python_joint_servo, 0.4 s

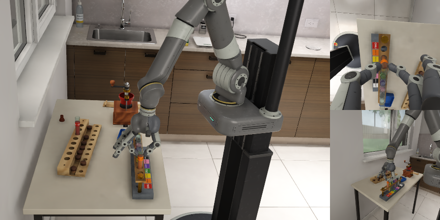R joints -17 22 -4 132 -7 26 21, 458 89 171, 7 -1 -100, 97 -23 7, 16, tips 0 -21 175, 30 100 175, 0 18 178, -30 99 175. Torso joints 872. Base. Camera 887 1380 1059, -33 -83 -45, -94 33 9
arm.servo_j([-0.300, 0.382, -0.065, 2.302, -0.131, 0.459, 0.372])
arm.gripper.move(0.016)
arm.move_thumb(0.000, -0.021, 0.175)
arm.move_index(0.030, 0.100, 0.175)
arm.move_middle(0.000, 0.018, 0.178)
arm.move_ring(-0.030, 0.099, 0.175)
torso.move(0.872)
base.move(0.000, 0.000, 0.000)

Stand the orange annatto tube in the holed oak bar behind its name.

arm.servo_j([-0.295, 0.453, -0.061, 2.305, -0.103, 0.369, 0.394])
arm.gripper.move(0.002)
arm.move_thumb(0.000, -0.012, 0.172)
arm.move_index(0.030, 0.099, 0.175)
arm.move_middle(0.000, 0.003, 0.171)
